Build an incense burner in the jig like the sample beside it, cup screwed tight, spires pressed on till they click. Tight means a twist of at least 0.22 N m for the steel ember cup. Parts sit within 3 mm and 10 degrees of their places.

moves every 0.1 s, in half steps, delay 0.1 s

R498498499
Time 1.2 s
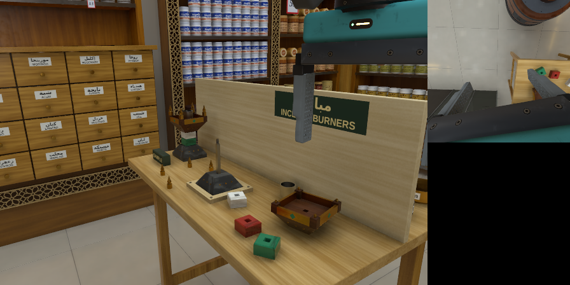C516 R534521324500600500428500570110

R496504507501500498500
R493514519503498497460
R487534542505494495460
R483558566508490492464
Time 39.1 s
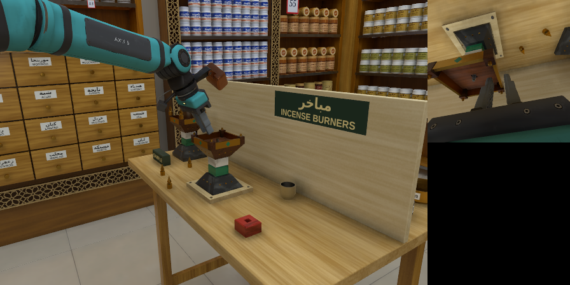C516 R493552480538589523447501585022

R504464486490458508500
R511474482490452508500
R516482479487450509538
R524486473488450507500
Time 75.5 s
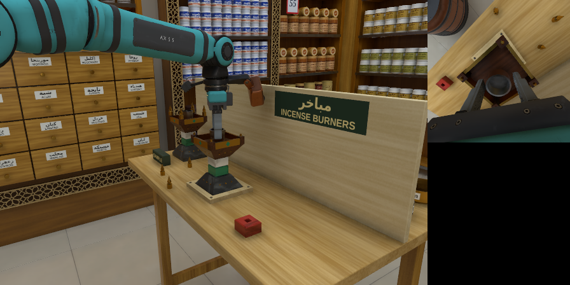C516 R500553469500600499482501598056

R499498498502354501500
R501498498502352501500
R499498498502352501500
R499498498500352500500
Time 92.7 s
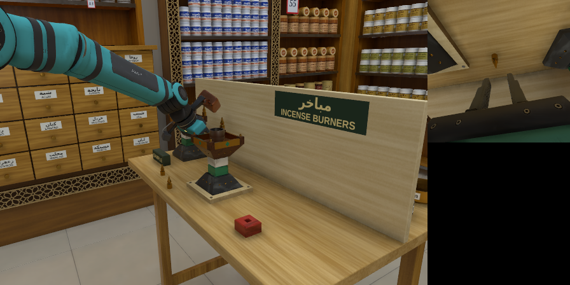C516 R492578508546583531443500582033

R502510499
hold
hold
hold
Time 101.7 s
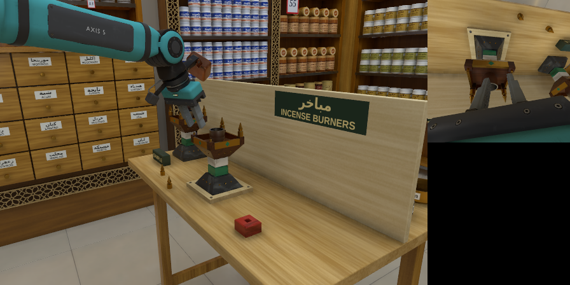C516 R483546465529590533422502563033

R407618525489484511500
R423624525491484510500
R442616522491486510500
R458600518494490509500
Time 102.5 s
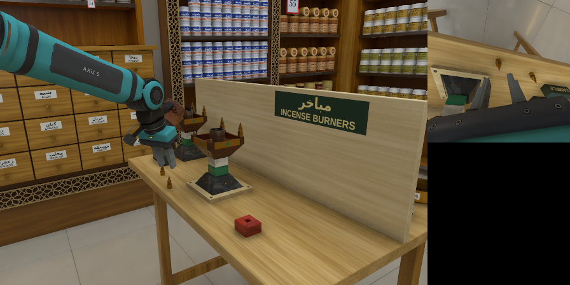C516 R462577472516595527414500552033

hold
hold
hold
hold
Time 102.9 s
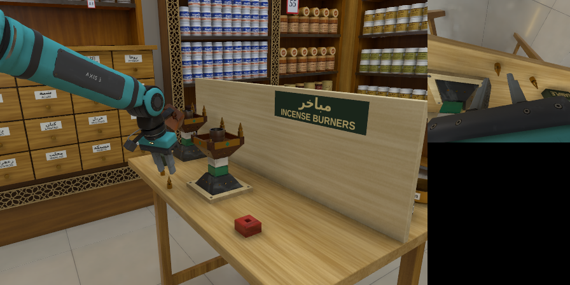C516 R461581472515595526414500551033

R500508500
R501520502
R503534505
R505542505498498499500
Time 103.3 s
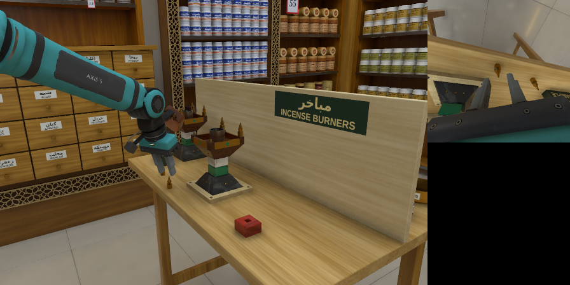C516 R461583472515595527414500551033

R505540505
R503534505
R501524502
R500516500
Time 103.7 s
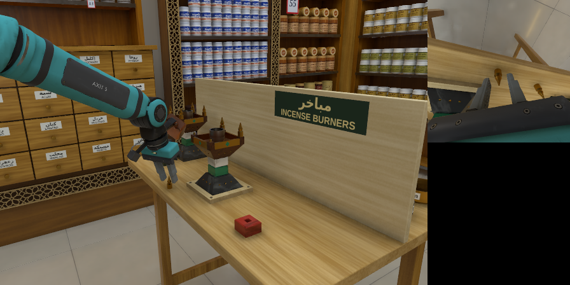C516 R462589473515595526413500550033

hold
hold
hold
R499498498500500500467
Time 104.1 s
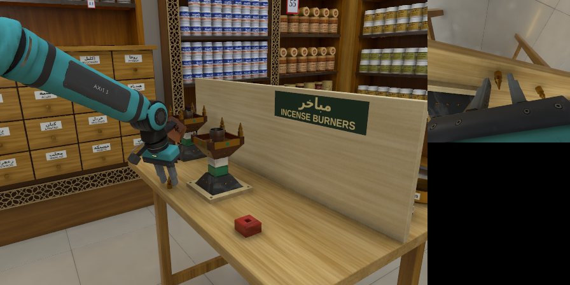C516 R462591474515595526413500550033

hold
hold
hold
R501496498
R501484498
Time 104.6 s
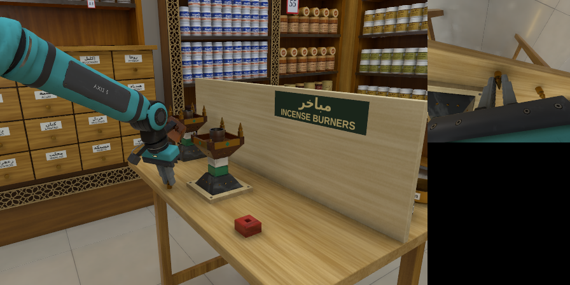C516 R462591473515595526413500550013

R500468500
R498456499
R498452499
R499460498
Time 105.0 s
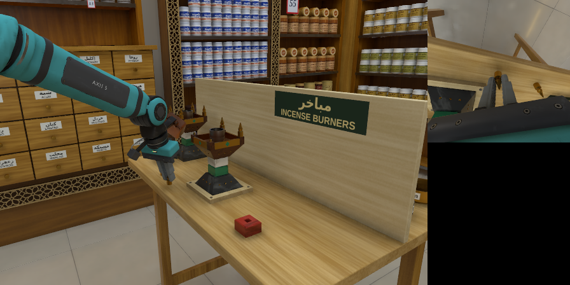C516 R462587474515595526413500550013

R501470498
hold
hold
hold
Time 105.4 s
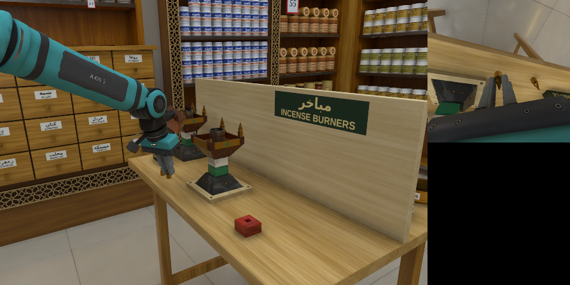C516 R462583473515595526413500550013

hold
R501482498502502501500
R503466497
R510436494500504500500
R519408491500506500500
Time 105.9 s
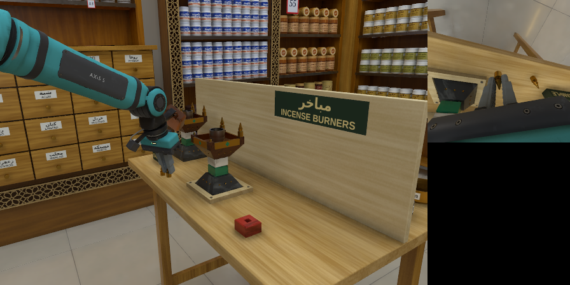C516 R462581473515595526414500551013

R528384487499508502500
R535370486499508502500
R540364488500508500500
R548366492500508500500
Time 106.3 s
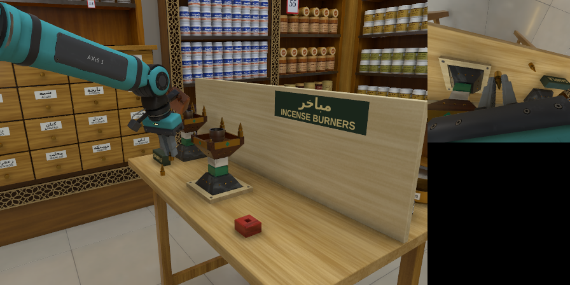C516 R466565472515596525416499554013

R559374497500508500500
R565392505500508500500
R567424512501508498500
R562456514
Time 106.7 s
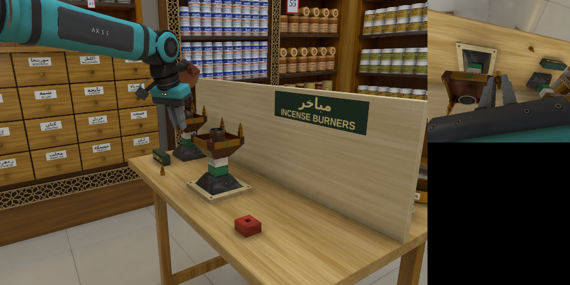C516 R474545472516596525418499557013

R544490512501506496500
R525512507
R510520501
R502518499
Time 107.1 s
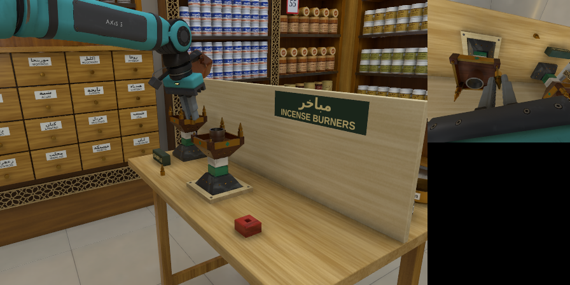C516 R483541474518595524420500560013

hold
R498504499
R498500499
hold
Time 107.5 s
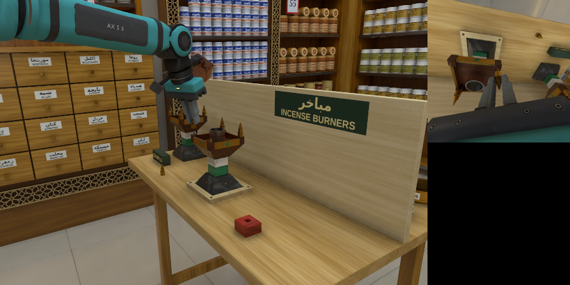C516 R483544474518595524420500560013

hold
R500506500
R500514500
R500520500
R499520498
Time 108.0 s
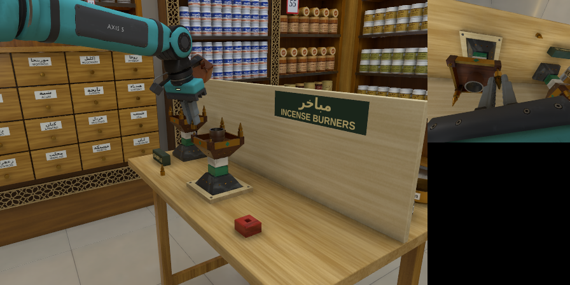C516 R483545474518595524420500560013

R499520498
R499520498
R500522500
R502524501
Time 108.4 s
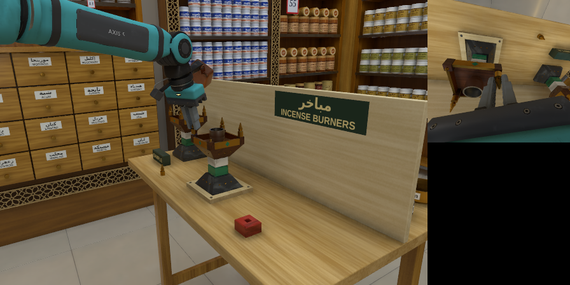C516 R483549474518595524420500560013

R501526502499500502500
R501530502
R501530502
R502528501
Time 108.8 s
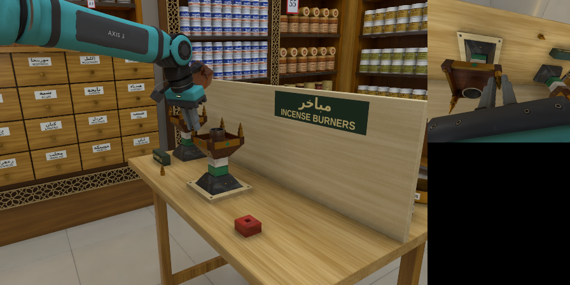C516 R483549474519595525420500560013

R500518500
R501508498
R499502498
R499496498
R499494498
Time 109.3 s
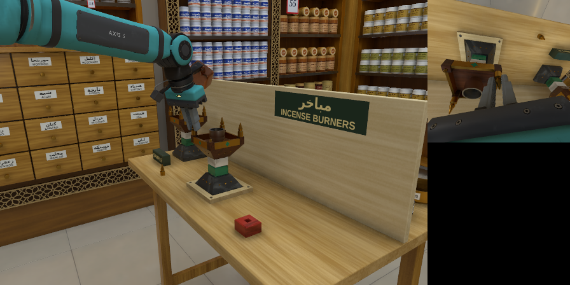C516 R483549474518595525420500560013

hold
hold
hold
R499494498500500500515
hold
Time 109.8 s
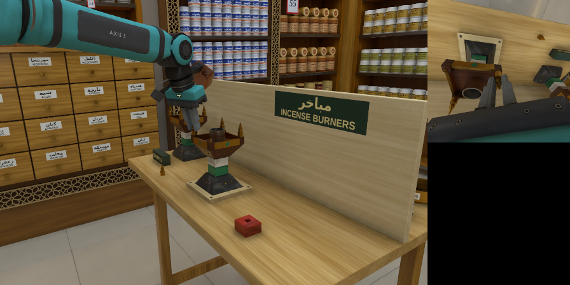C516 R483549474518595524420500560013

hold
hold
R501490498
R499476498
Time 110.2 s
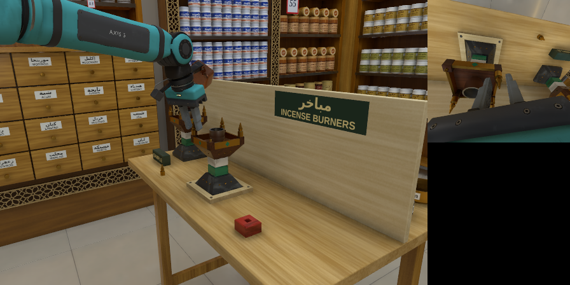C516 R483549474518595524420500560028

R489454503502498501500
R471432515502494501500
R446438533504490501505
R420472551504486501500
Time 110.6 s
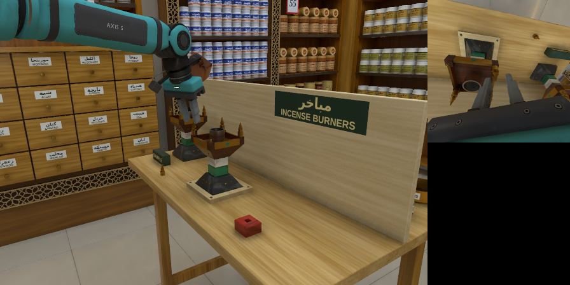C516 R481542475517595525419499559029

R409524561503484503500
R415572562503482503500
R426604561501482502500
R433620557502484501500
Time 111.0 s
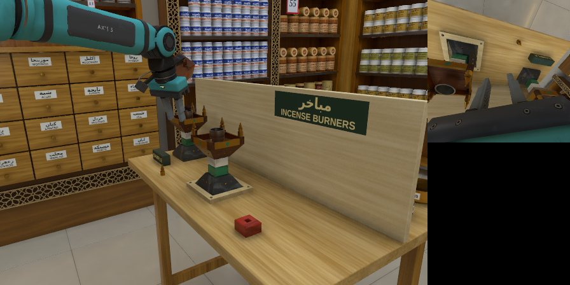C516 R468546485514595528414497552033

R436622555502484501500
R437620552501486498500
R440610548501486498500
R448596542501488498500
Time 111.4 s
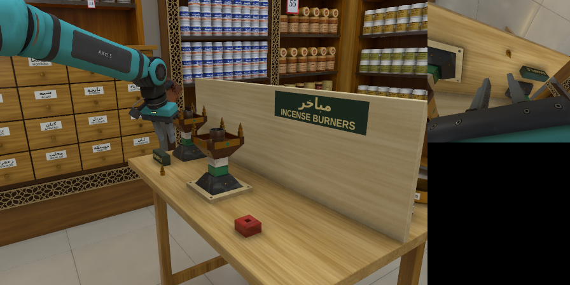C516 R458565494512595529410498544033

R460578533501490498500
R474558522
R484542514501496498500
R492530508
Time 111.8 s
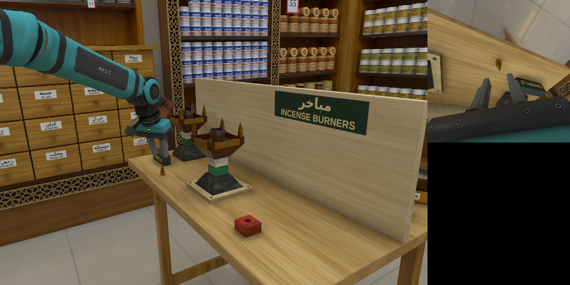C516 R452578499512595530408499540033

R495518503
hold
hold
hold
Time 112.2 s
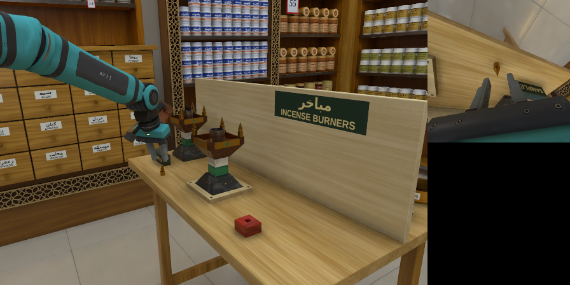C516 R451581500512595530408499539033

hold
R502508499
R504518499500498500500
R504532501
R505540503
R503540503
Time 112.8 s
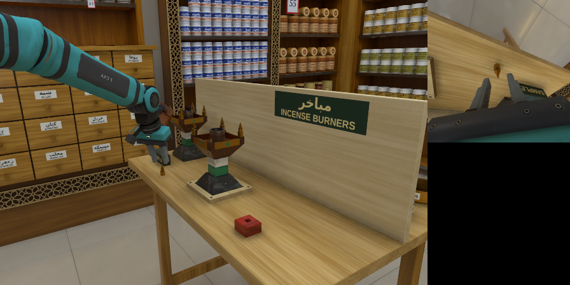C516 R452584501512595530408499538033

R504536501
R502526501
R500516500501500498500
hold
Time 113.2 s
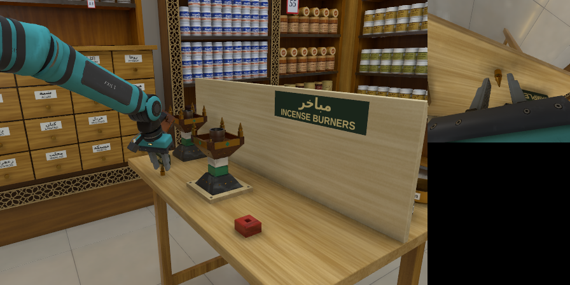C516 R452590501512595530408499538033

hold
R501498498
R501498498500500500467
hold
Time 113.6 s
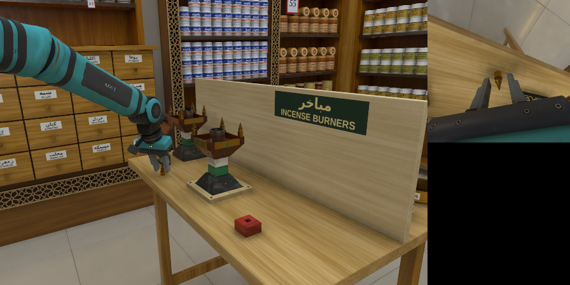C516 R452591501512595530408500538033

hold
hold
R501494498
R501482498
R501466498
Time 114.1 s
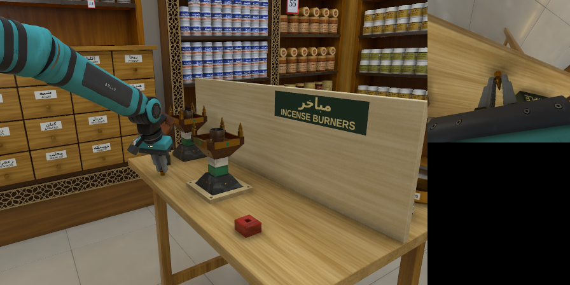C516 R452591501512595530408500538014

R499456498
R499452498
R499460498
R501470498
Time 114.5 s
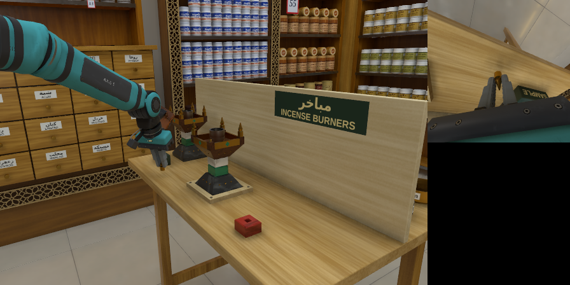C516 R452586502512595530408500538013

R501482498
hold
hold
hold
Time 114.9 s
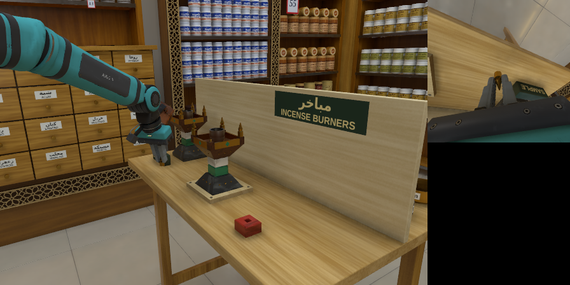C516 R452582501512595530408500538013

R502482492500504500500
R507468483500506500500
R519446459500512500500
R534432433500516500500
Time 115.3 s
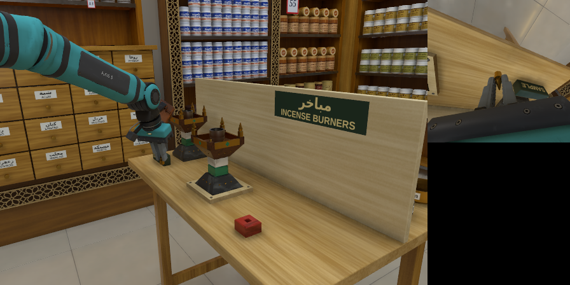C516 R453580500513595529408500540013

R546418411502518501500
R556414397500520500500
R560410392500520500500
R564412389498520499500
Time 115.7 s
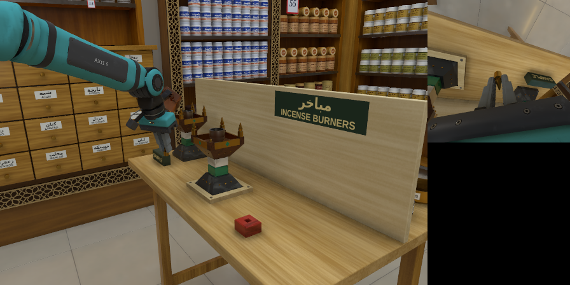C516 R460568487515595529413499549013

R568412390498520501500
R574412393498520501500
R582412402498520499500
R592414410500520500500
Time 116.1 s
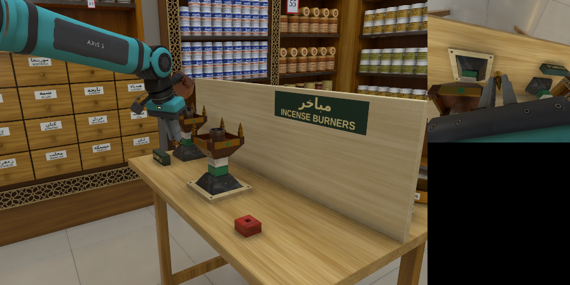C516 R471554470517595526418499558013

R599422421501520498500
R604430428501518498500
R597450439499516498500
R584468450499514498500
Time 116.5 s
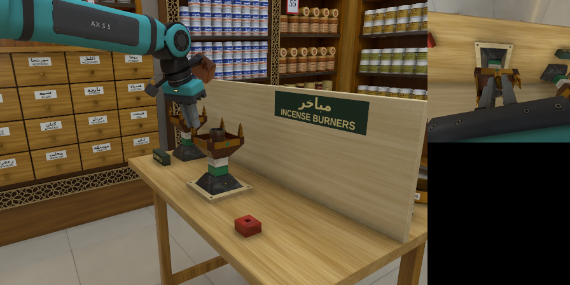C516 R486543458520595525425499566013

R559496466499512498500
R534514480
R515522491
R503520495500502500500
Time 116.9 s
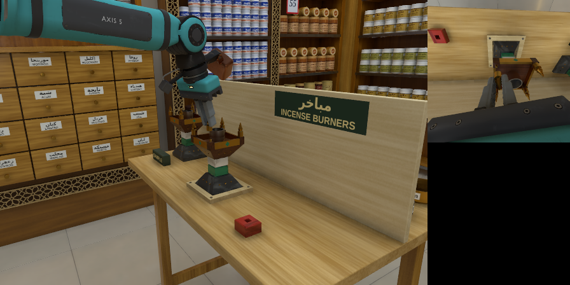C516 R495542453522595523429500570013

R499512498500502500500
hold
hold
hold
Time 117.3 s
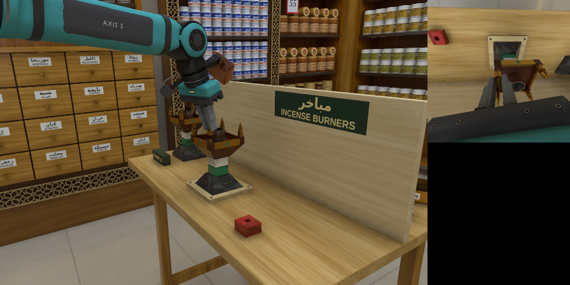C516 R495544453522595523430500571013

R500506500
R499514502
R500520500
R498522499
R499520498
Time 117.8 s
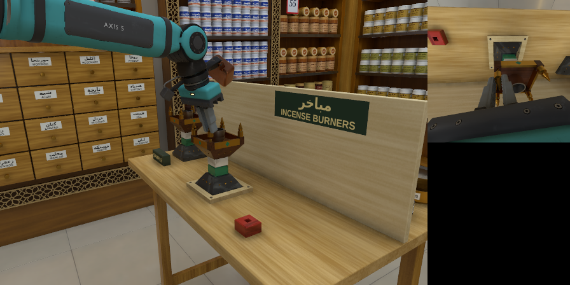C516 R496547453523595523430500571013

R498520499
R500522500
R500524500
R502528501
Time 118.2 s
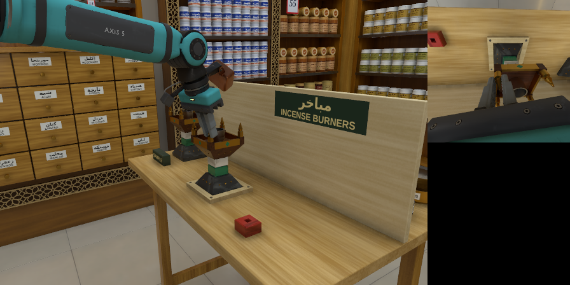C516 R496549453523595523430500571013

R501532502
hold
R502528501
R502520501
R501510498
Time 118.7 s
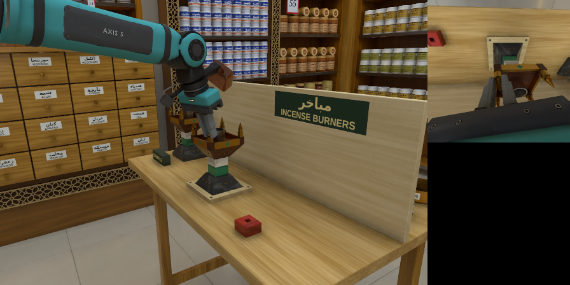C516 R495549453523594524430500571013

R499502498
R499496498
hold
hold
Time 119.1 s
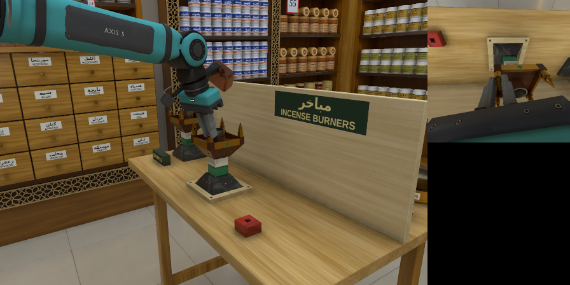C516 R495549453523595523430500571013

hold
R499494498500500500515
hold
hold
hold
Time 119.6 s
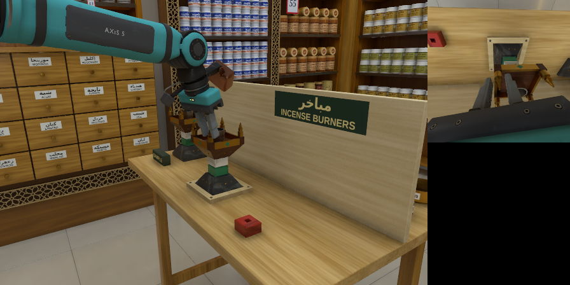C516 R495549453522595523430500571028

hold
R498484499
R497468497500500500540
R484444492500498500540
R467426483500496500540
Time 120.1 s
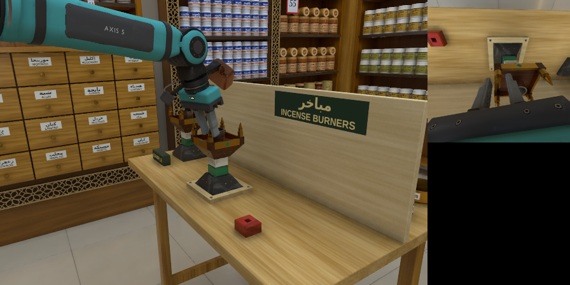C516 R495547453522595523430500571034

R442418470500496500540
R423418461500494500535
R419428460500494500500
R427440464500494500500
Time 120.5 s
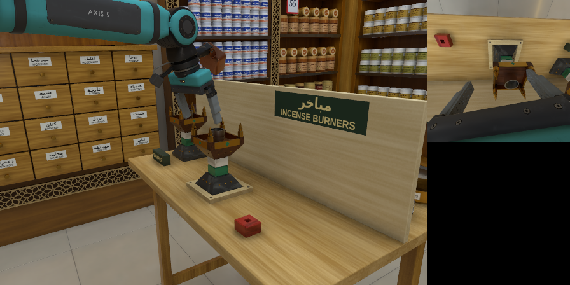C516 R488536449522595523428500569110

R444454471
R456464478
R469476484500498500500
R480482489
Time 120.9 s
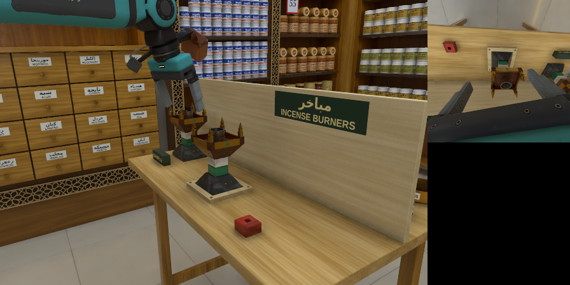C516 R479528444522595523426500568110

R487490493
hold
hold
hold
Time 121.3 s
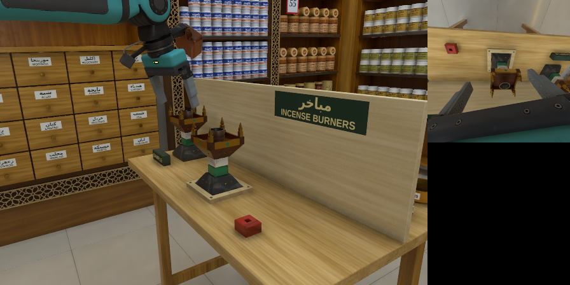C516 R476526443521595524426500567110

hold
hold
hold
hold
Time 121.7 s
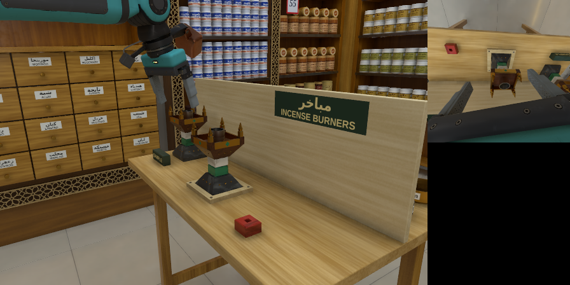C516 R476526443521595524426500567110

hold
hold
hold
hold
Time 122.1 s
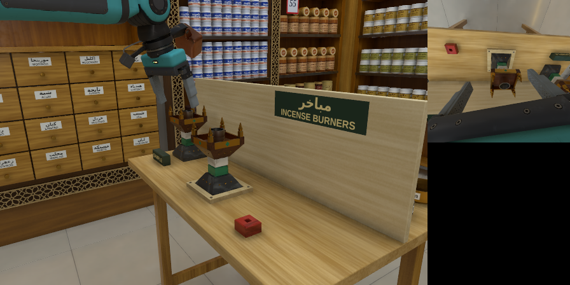C516 R476526443521595524426500567110

done
